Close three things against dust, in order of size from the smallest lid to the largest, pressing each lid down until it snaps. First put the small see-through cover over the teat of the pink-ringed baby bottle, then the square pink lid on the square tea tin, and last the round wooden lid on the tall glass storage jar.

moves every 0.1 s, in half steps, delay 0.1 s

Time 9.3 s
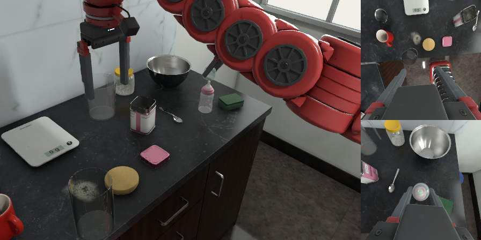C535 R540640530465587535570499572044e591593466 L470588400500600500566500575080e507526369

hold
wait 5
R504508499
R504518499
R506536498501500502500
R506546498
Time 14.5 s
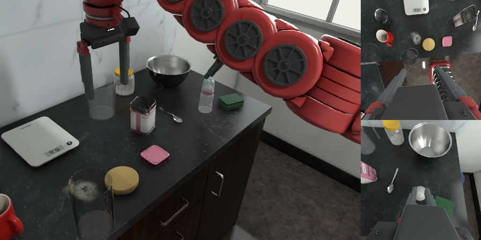C535 R540643531464587535570500571020e592596466 L470588400500600500566500575080e507526369

R504498499500500500489
hold
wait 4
R502498499
R502500499
R502504499
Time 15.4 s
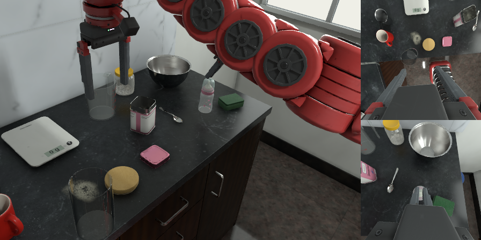C535 R540644530465587535570500571009e592596466 L470588400500600500566500575080e507526369

R502506499
R502508499
R502506499
hold
hold
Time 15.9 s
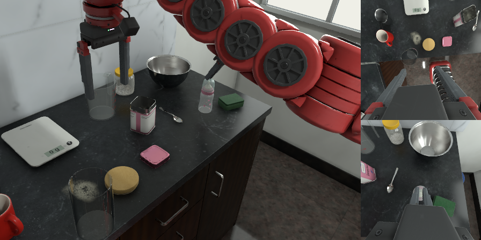C535 R540645530464587535570500571009e592596466 L470588400500600500566500575080e507526369

R503502501
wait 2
R502504499
R502506499
R503510501
R503514501500500500500
R503516501
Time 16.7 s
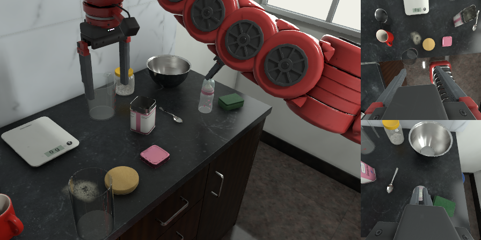C535 R540645530464586535570500571009e592597466 L470588400500600500566500575080e507526369

R500516500
R500516500
hold
R503516501
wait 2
R502508499 L502510512501500502500
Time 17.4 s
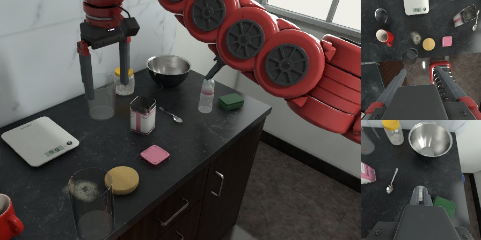C535 R540645530464586536570500571009e592597466 L470588400500600500566500575080e507525369

R502498499499500498504 L502526527503500503500
R504478499 L502550549505500507500
R507456495499500498528 L504568565508500510500
R516434487 L505582580510500513500
R525424475500500500540e487462477 L506588583511500513500
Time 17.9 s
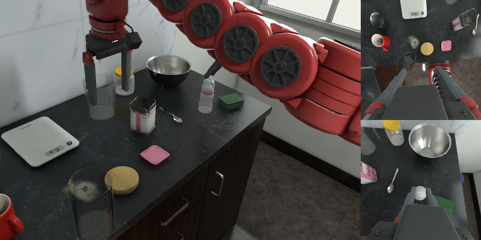C535 R541640530464586535570500571037e591594465 L469599411496600503566500575080e509532374

R530430471500500500531e487466473 L504582578511500513500
R528440472 L503572569511500511500
R525450475499500498515 L502562561509500512500
R520460479 L506554554508500510500
R514472486 L510546541508500510500
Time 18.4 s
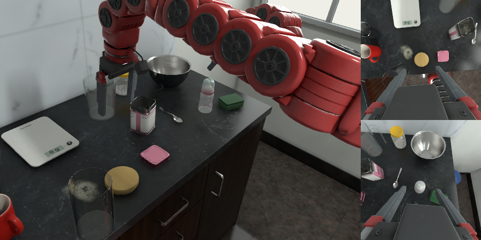C535 R547627524464586536570500571080e589589458 L470616425490599509566500575080e512540383

R512480491e494476490 L512540532508500510500
R509484490 L516540526508500510500
R508482493 L518538523506500510500e510476543
L531546520509498512500e511502539
Re496500501 L541554516510498513500e505584502
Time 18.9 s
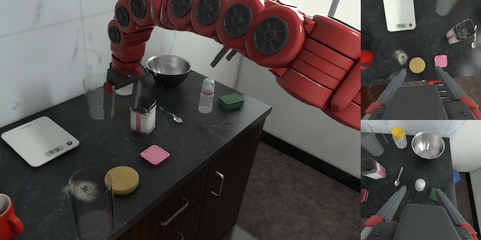C535 R549624522465587535570500571080e588584456 L472626432487598512566499575080e514539390

Re495502504 L551558515511498517500e514524537
Re493506505 L567578513514498520500e520538546
Re493500503 L595612517516498524500e530554566
R501498497e492498501 L623648523519500527500e545570590
Re492498501 L651684530523500532500e564588615
